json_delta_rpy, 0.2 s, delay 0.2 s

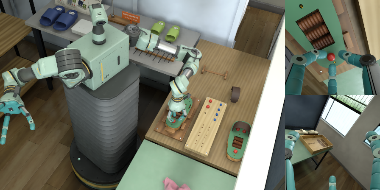R 207 -623 1341, 77 -63 -7, -64 -77 -1, 142, tips 0 -82 147, 71 41 147, -71 41 147. L 457 129 897, 8 -2 -100, 94 33 7, 29, tips 0 23 147, 20 -11 146, -19 -11 146. Base. Camera 964 -829 2268, -41 52 -75, 76 65 4

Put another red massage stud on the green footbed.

{"right": {"position": {"x": -0.4, "y": 1.1, "z": 0.6}}, "left": {"position": {"x": 10.2, "y": 37.7, "z": 2.9}, "rotation": {"roll": -1.9, "pitch": -6.0, "yaw": 0.1}}}
